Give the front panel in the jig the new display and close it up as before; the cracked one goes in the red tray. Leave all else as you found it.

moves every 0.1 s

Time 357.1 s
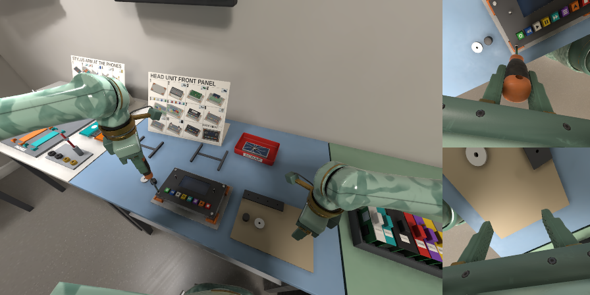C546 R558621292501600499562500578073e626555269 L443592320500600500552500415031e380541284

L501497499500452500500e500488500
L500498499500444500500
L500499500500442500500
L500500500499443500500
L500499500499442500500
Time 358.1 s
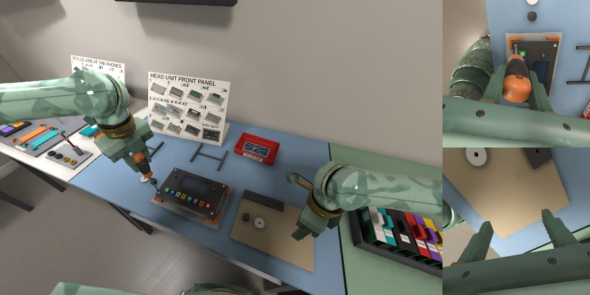C546 R558621292501600499562500578073e626555269 L443591320500600500545500589031e380530283

L500499500500443500500
L500500499500442500500
L500500499499442500500
L500499500499443500500e503487500
L500499500500443500500
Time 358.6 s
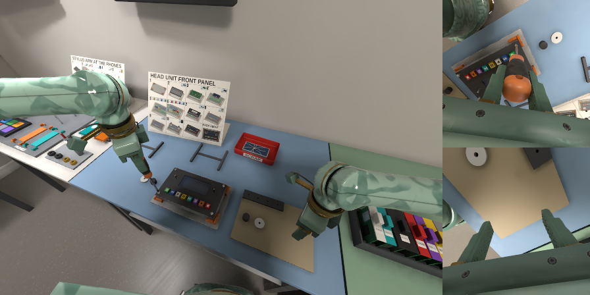C546 R558621292501600499562500578073e626555269 L443591320500600500441500581031e381525283

L500499499500442500500
L499499499500443500500
L499499500500442500500
L500500500500442500500
L500499499500443500500
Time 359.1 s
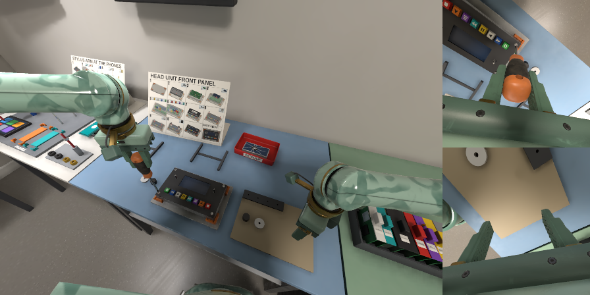C546 R558621292501600499562500578073e626555269 L443592320500600500401500484031e382520283

L500499499500447500500
L500503499500467499500
L500507500500492499500e498508501
L500505500500523500500e497514502
L500503500500547500500e497512501
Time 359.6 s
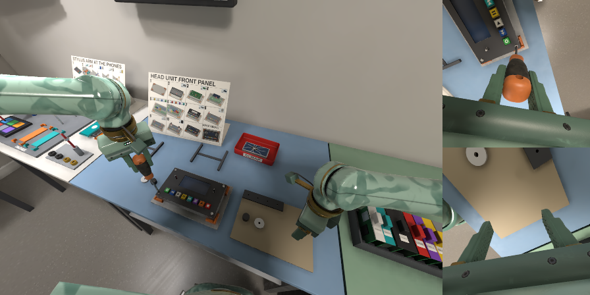C546 R558621292501600499562500578073e625555269 L443593321500600500413500450031e382521284

L499503500500557500500
L499503500501558500500
L499503500501559500500
L500503500501559500500
L500503500501559501500
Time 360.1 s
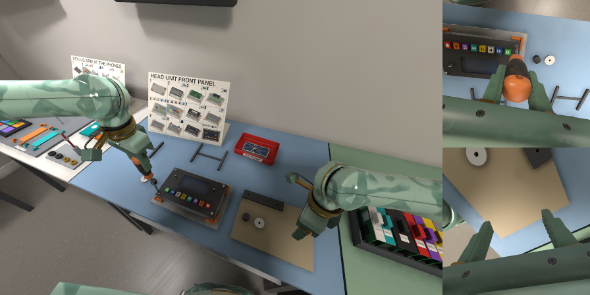C546 R558621292501600499562500578073e625555269 L443593321501600500416501554031e381526284

L500503500501560501500
L499503500501560500500
L499503500501559500500
L499502500501560500500
L499502500501560500500
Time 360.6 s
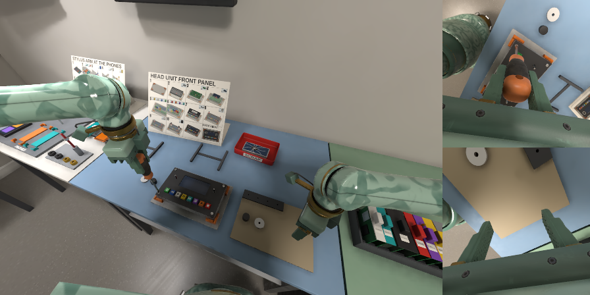C546 R558621292501600499562500578073e625555269 L443593320501600499513501599031e380532284

L499502500501559500500e500506500
L500502499501559500500
L500502499501560500500
L500502500501560500500
L499502500501559500500
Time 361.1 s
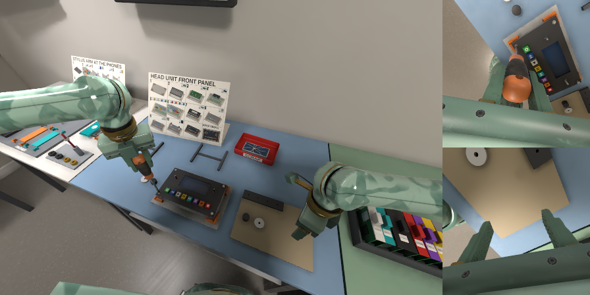C546 R558622292501600499562500578073e625555269 L443594320500600499595500532031e380536284

L499502499501559500500
L499502499501560500500
L499502500500560500500
L499502500500559500500
L500502499500555500500
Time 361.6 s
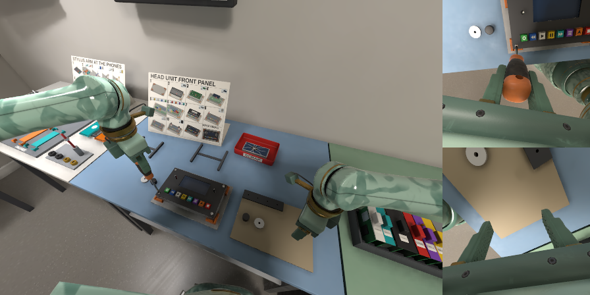C546 R558622292501600499562500578073e625555269 L443594320500600500570499429031e380541284

L500502499500535500500
hold
hold
L500502499500501500500
hold
